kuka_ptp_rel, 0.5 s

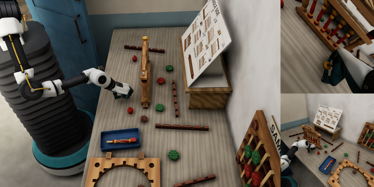R joints -16 35 98 16 -47 30, 373 -441 23, 0 0 -100, 96 -29 0, 16, tips 17 25 106, 17 67 107, 6 43 69, -9 40 61, -21 39 55. Torso joints 448. Base. Camera 42 -1302 1024, 31 61 -73, 86 -51 -6

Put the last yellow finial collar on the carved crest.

PTP_REL {A1 0.67, A2 9.10, A3 16.18, A4 -1.87, A5 -20.91, A6 21.14}
GRIP(13.4)
SET_middle({middle_x 0.0, middle_y 0.0, middle_z -1.5})
SET_ring({ring_x -1.0, ring_y 1.0, ring_z -0.4})
SET_little({little_x -0.1, little_y 1.1, little_z -0.8})
